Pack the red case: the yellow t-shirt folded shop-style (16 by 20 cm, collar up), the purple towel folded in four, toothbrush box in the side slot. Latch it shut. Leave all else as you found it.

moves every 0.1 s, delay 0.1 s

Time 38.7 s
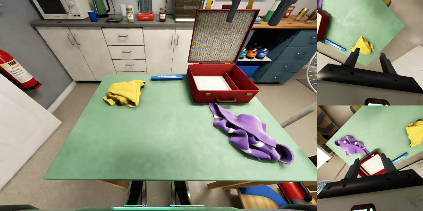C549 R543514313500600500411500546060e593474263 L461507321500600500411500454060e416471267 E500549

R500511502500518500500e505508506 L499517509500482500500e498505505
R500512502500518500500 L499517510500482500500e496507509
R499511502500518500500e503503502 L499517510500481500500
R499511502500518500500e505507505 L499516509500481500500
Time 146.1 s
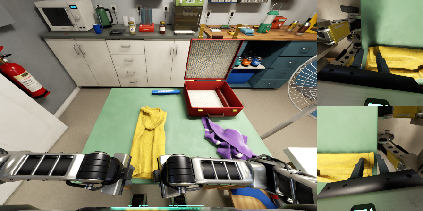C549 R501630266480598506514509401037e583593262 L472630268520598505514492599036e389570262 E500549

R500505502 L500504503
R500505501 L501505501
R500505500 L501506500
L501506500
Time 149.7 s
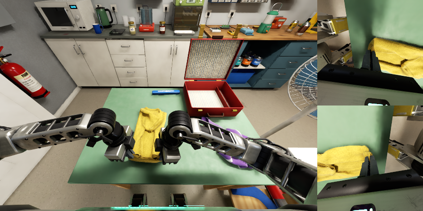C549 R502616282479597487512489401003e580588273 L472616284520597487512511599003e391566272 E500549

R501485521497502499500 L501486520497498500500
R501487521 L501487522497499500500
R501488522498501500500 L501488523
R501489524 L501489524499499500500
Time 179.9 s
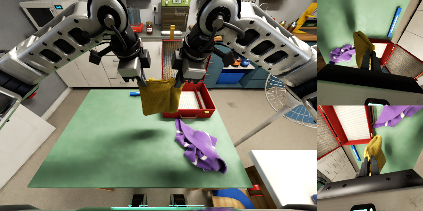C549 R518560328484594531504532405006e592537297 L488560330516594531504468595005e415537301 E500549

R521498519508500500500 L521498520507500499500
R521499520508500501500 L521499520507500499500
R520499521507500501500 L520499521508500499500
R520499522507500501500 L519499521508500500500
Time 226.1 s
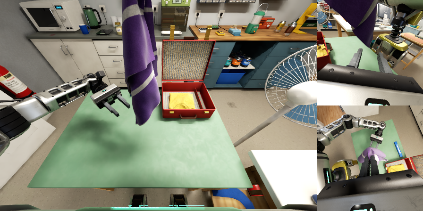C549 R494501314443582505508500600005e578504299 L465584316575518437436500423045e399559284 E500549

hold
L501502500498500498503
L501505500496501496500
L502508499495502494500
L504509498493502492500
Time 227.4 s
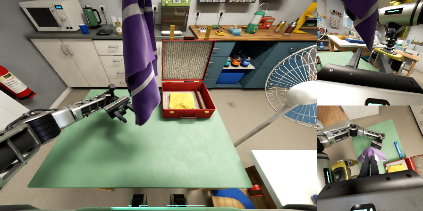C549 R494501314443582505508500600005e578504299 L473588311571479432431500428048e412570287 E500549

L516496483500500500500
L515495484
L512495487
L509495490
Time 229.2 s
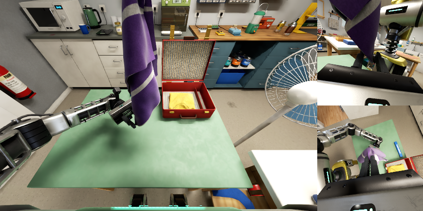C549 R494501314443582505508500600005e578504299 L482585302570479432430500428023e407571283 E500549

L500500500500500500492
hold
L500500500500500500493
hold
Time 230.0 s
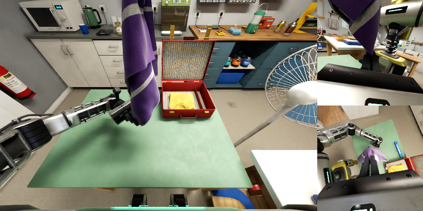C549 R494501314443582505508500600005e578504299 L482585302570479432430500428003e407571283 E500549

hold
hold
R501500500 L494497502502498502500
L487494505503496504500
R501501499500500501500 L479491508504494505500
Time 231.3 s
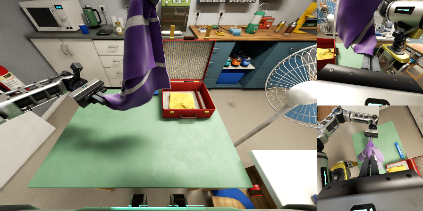C549 R497506314437578505508500600005e584511299 L457567313589514456456500410003e383549270 E500549

R505510499501499504500 L485473507504492512500
R504512500500499504500 L486471507504492512500
R505513501500499504500 L487470506504492512500
R505513500500499505500 L488468505504492513500
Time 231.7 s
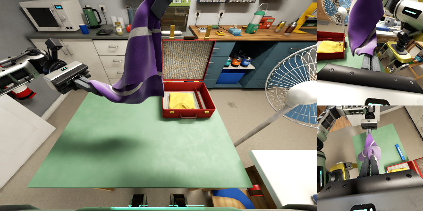C549 R498510314433574505507500600005e588515298 L451556315589531467466498406003e379542266 E500549

R505514499500499505500 L490467505504492513500
R505515500500498504500 L492467505505493512500
R504515501500498504500 L493468504505493512500e499481501
R503516500500499504500 L495468503503493513500e501481503
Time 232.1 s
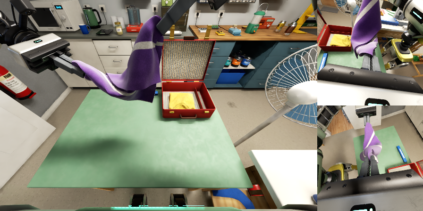C549 R501517314428569504505500600005e594525296 L447540317583552482479500402003e376533263 E500549

R503516499500499505500 L498468502503493513500e503482506
R504516500500499505500 L502468501502494514500
R504517500500499505500 L505468501501495514500
R503518500500499505500 L508467501501495514500
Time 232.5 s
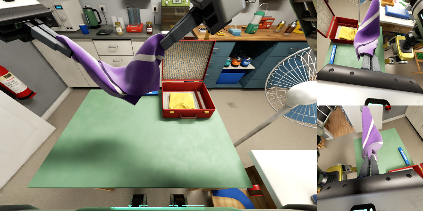C549 R502524314423564503505500600005e598531294 L447527318573567490487499401003e378527266 E500549

R502519500500500505500 L510466500502495514500
R502519500500500504500 L513466498502495514500
R503519500500499504500 L515467498501495514500
R503519500500499505500 L516469498501496513500
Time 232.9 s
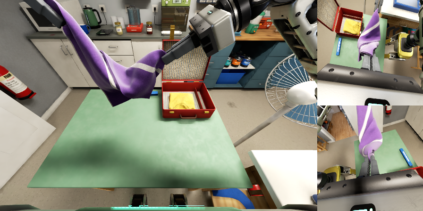C549 R503532314419559503504500600005e603539290 L452512318558582497495500400003e385516275 E500549

R502517500500499504500 L516472498501496512500e524468512
R501513500501500503500e507507492 L514478498501497509500e519470505
R500509500500500502500 L510485498501498506500e513476500
R500505499 L505492499500499503500e507487499
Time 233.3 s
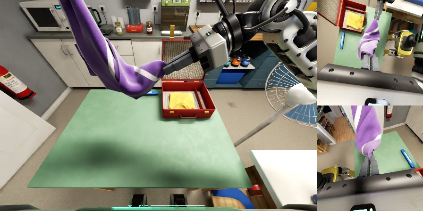C549 R504539314416553503504500600005e607545285 L458501317543590500500500400003e396500281 E500549

hold
hold
hold
R500500500
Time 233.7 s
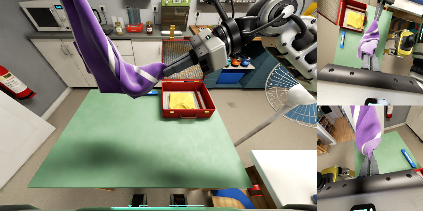C549 R504540314416554503504500600005e607546284 L459500317542591500500500400003e397499280 E500549

hold
hold
hold
hold
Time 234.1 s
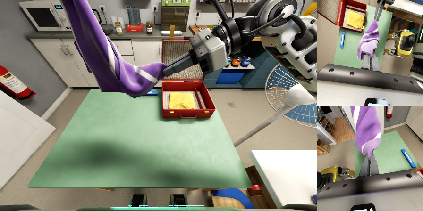C549 R504540314416554503504500600005e607546284 L459500317542591500500500400003e397499280 E500549

hold
hold
hold
hold
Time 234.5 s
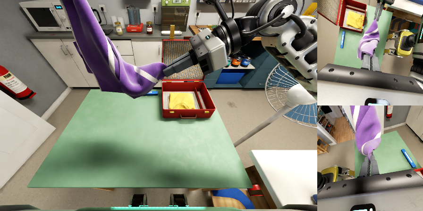C549 R504540314416554503504500600005e607546284 L459500317542591500500500400003e397499280 E500549

R505502499501500501540
R509505499501500502500
R513507499500499504500
R514510498500499505500
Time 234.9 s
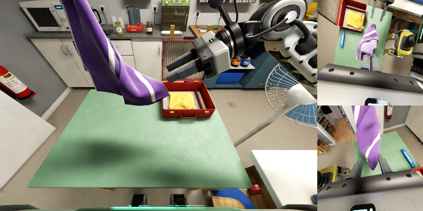C549 R506541314414552503504500600045e609547282 L459500317542591500500500400003e397499281 E500549

R514514498501500506500
R513517499501500508500
R512519499500500508500
R512521499500500508500
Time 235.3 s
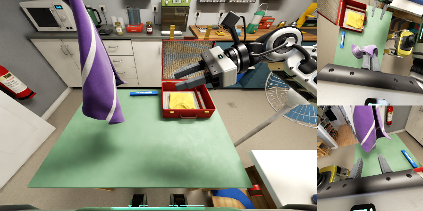C549 R513548313409542503503499600045e615552272 L459500317542591500500500400003e397499281 E500549

R510522498500500509500
R509524499500500509500
R508526499500500508500
R506528499500500508500
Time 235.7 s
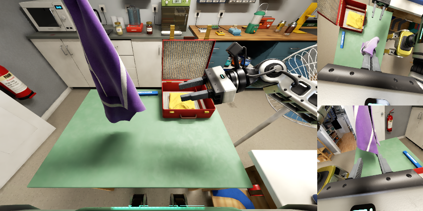C549 R517558312405530503503500600045e618558262 L459500317542591500500500400003e397499281 E500549

R504528500500500507500
R503525500501500506500
R501520500500500505500
R500515500500500504500
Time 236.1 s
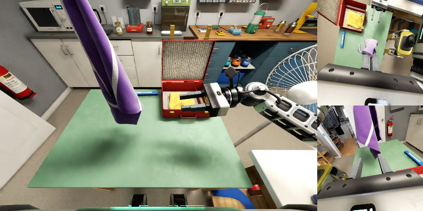C549 R519570312402519504504500600045e617566254 L459500317542591500500500400003e397499280 E500549

R500508500
hold
R500500499
hold
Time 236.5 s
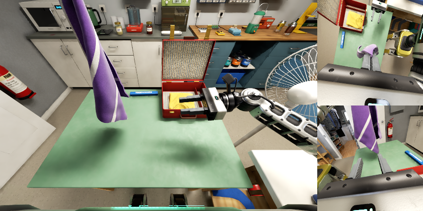C549 R519572312402517504504499600045e616568253 L459500317542591500500500400003e397499280 E500549

R500500500
hold
hold
hold
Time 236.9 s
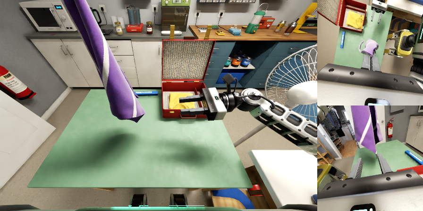C549 R519573312402517504504499600045e617568253 L459500317542591500500500400003e397499280 E500549

hold
hold
hold
hold
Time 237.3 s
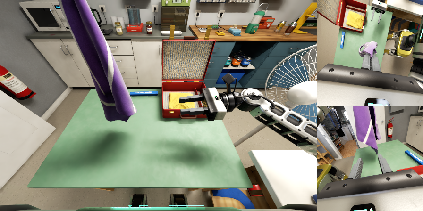C549 R519572312402517504503499600045e617568253 L459500317542591500500500400003e397499280 E500549

hold
hold
hold
hold
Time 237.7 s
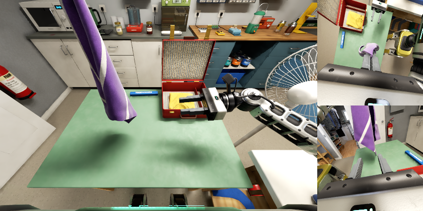C549 R519572312402517504503499600045e617568253 L459500317542591500500500400003e397499280 E500549

hold
hold
hold
hold
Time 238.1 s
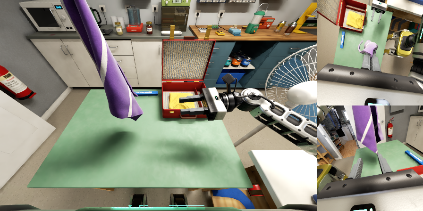C549 R519572312402517504503499600045e617568253 L459500317542591500500500400003e397499280 E500549

hold
hold
hold
hold
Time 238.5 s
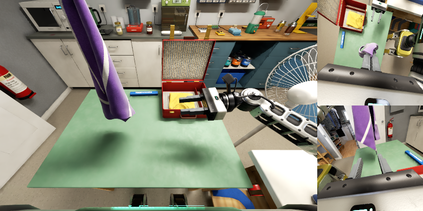C549 R519572312402517504503499600045e617568253 L459500317542591500500500400003e397499280 E500549

hold
hold
hold
hold
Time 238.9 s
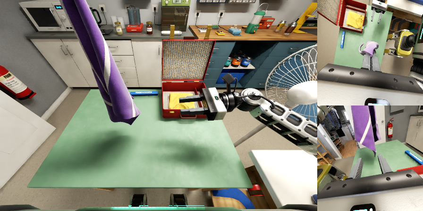C549 R519572312402517504503499600045e617568253 L459500317542591500500500400003e397499280 E500549

hold
hold
hold
hold
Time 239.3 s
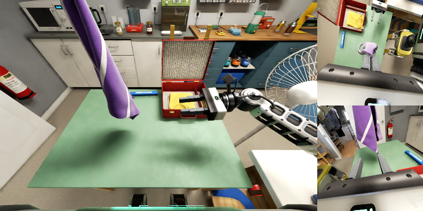C549 R519572312402517504503499600045e617568253 L459500317542591500500500400003e397499280 E500549

hold
hold
hold
hold
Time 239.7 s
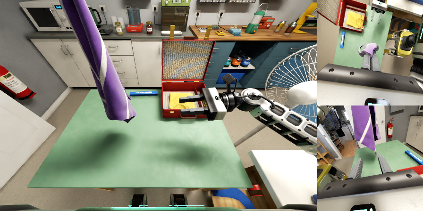C549 R519572312402517504503499600045e617568253 L459500317542591500500500400003e397499280 E500549

hold
hold
hold
hold
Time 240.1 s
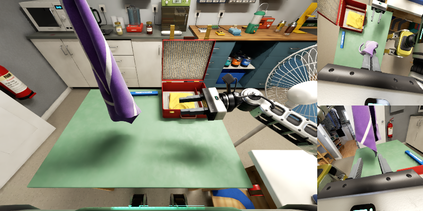C549 R519572312402517504503499600045e617568253 L459500317542591500500500400003e397499280 E500549

hold
hold
hold
hold
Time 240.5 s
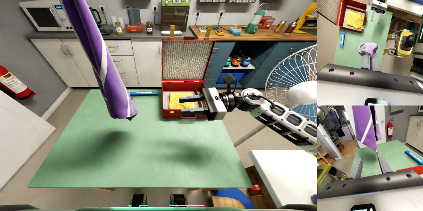C549 R519572312402517504503499600045e617568253 L459500317542591500500500400003e397499280 E500549

hold
hold
hold
hold
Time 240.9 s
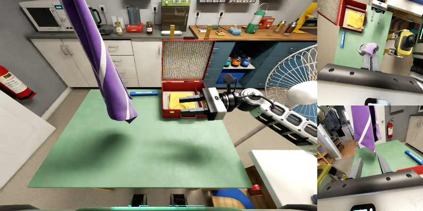C549 R519572312402517504503499600045e617568253 L459500317542591500500500400003e397499280 E500549

hold
hold
hold
hold
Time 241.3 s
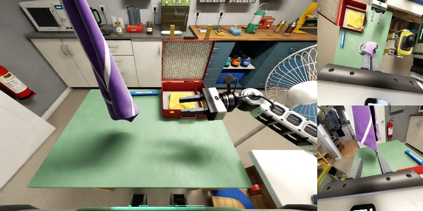C549 R519572312402517504503499600045e617568253 L459500317542591500500500400003e397499280 E500549

hold
hold
hold
hold
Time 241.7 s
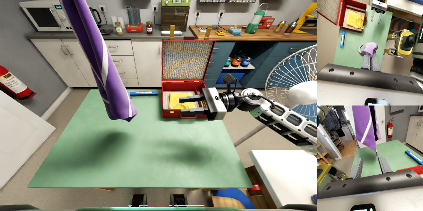C549 R519572312402517504503499600045e617568253 L459500317542591500500500400003e397499280 E500549

hold
hold
hold
hold
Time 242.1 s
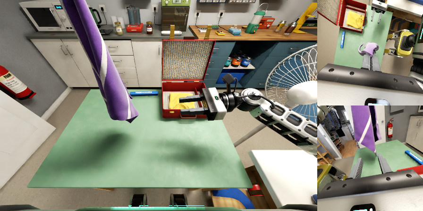C549 R519572312402517504503499600045e617568253 L459500317542591500500500400003e397499280 E500549

hold
hold
hold
hold
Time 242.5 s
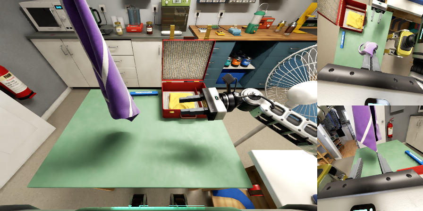C549 R519572312402517504503499600045e617568253 L459500317542591500500500400003e397499280 E500549

hold
hold
hold
hold
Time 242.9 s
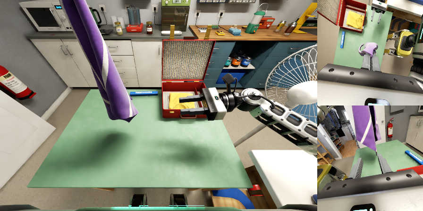C549 R519572312402517504503499600045e617568253 L459500317542591500500500400003e397499280 E500549

hold
hold
hold
hold
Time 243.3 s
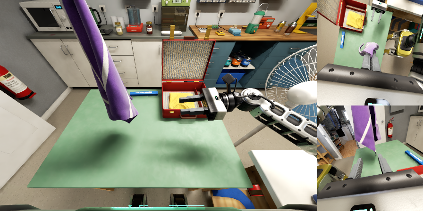C549 R519572312402517504503499600045e617568253 L459500317542591500500500400003e397499280 E500549

hold
hold
hold
hold
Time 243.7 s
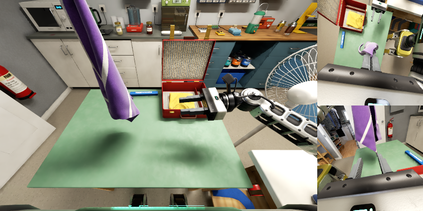C549 R519572312402517504503499600045e617568253 L459500317542591500500500400003e397499280 E500549

hold
hold
hold
hold
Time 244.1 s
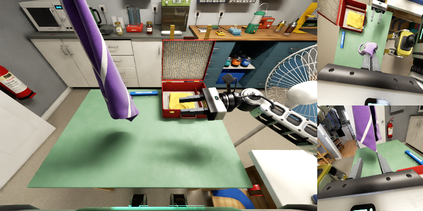C549 R519572312402517504503499600045e617568253 L459500317542591500500500400003e397499280 E500549

hold
hold
hold
hold
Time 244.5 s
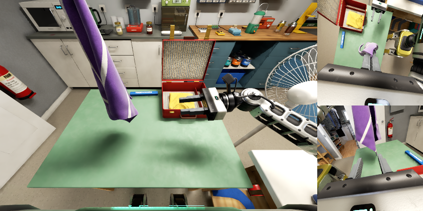C549 R519572312402517504503499600045e617568253 L459500317542591500500500400003e397499280 E500549

hold
hold
hold
hold
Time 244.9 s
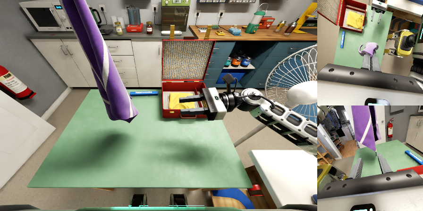C549 R519572312402517504503499600045e617568253 L459500317542591500500500400003e397499280 E500549

hold
hold
hold
hold
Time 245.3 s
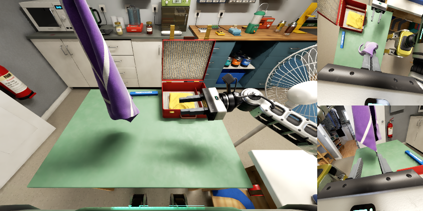C549 R519572312402517504503499600045e617568253 L459500317542591500500500400003e397499280 E500549

hold
hold
hold
hold
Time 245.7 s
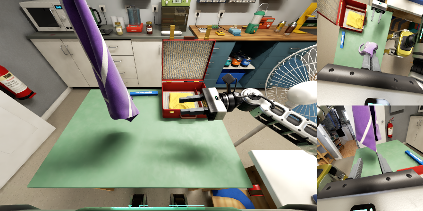C549 R519572312402517504503499600045e617568253 L459500317542591500500500400003e397499280 E500549

hold
hold
hold
hold
